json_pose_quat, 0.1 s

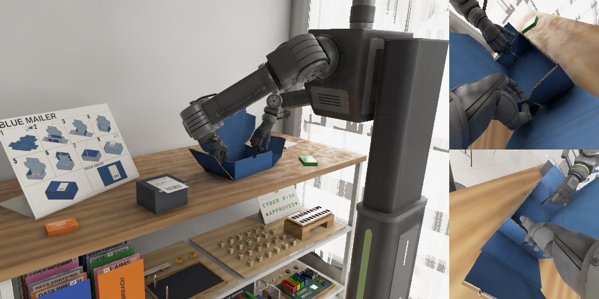R 518 -147 61, 1 -21 -98, -5 98 -22, 0, tips 54 81 67, 20 66 88, 4 71 93, -11 65 89, -26 58 77. L 514 113 38, 7 2 -100, -21 98 0, 0, tips 13 -30 91, 16 -44 91, 6 -39 50, -9 -36 45, -18 -35 42. Base. Camera -535 964 487, 74 -62 -27, -64 -77 2
{"right": {"position": [0.518, -0.147, 0.061], "rotation": [0.004, -0.027, 0.994, -0.108], "gripper": 0.000, "thumb": [0.054, 0.081, 0.067], "index": [0.020, 0.066, 0.088], "middle": [0.004, 0.071, 0.093], "ring": [-0.011, 0.065, 0.089], "little": [-0.026, 0.058, 0.077]}, "left": {"position": [0.514, 0.113, 0.038], "rotation": [0.038, -0.104, 0.994, 0.005], "gripper": 0.000, "thumb": [0.013, -0.030, 0.091], "index": [0.016, -0.044, 0.091], "middle": [0.006, -0.039, 0.050], "ring": [-0.009, -0.036, 0.045], "little": [-0.018, -0.035, 0.042]}, "base": [0.000, 0.000, 0.000]}

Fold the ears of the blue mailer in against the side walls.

{"right": {"position": [0.517, -0.148, 0.051], "rotation": [0.003, -0.030, 0.992, -0.123], "index": [0.021, 0.072, 0.091], "middle": [0.004, 0.070, 0.094], "ring": [-0.012, 0.067, 0.089]}, "left": {"position": [0.513, 0.114, 0.033], "rotation": [0.030, -0.105, 0.994, 0.005], "gripper": 0.007, "thumb": [0.014, -0.022, 0.092], "index": [0.014, -0.054, 0.091], "middle": [0.006, -0.036, 0.054], "ring": [-0.009, -0.034, 0.048], "little": [-0.018, -0.035, 0.044]}}
